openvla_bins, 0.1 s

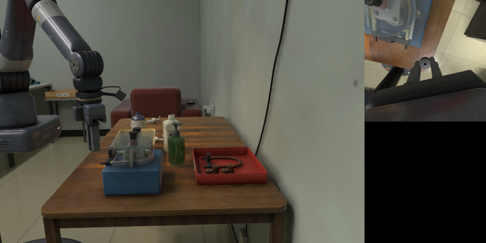R -248 67 806, 2 97 22, 55 18 -81, 26. Base. Camera 414, -2 -97 -23

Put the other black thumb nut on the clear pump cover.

134 123 130 128 94 120 1 128 128 128
